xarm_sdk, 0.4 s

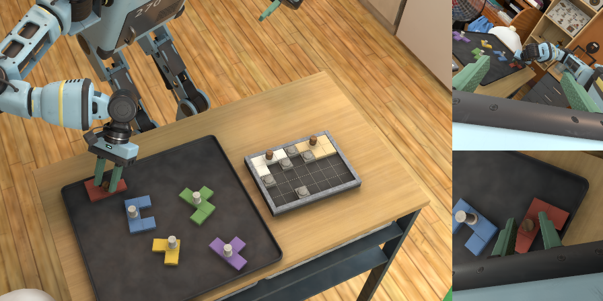R 436 -471 860, 20 -57 -80, -94 -33 -1, 34. L 404 46 1124, 18 -98 -7, -91 -19 36, 110. Base. Camera 1185 -785 1984, -43 43 -79, 70 72 0
right.set_servo_cartesian([436.3, -471.4, 860.4, -179.6, -37.2, -71.1])
right.set_gripper_position(265)
left.set_servo_cartesian([404.1, 46.0, 1124.5, 101.1, -68.6, -0.1])
left.set_gripper_position(850)
base.move(0.0, 0.0, 0.0)

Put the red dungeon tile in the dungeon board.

right.set_servo_cartesian([436.2, -471.4, 855.4, -179.4, -37.2, -71.1])
left.set_servo_cartesian([404.0, 46.1, 1124.9, 101.0, -68.6, -0.1])
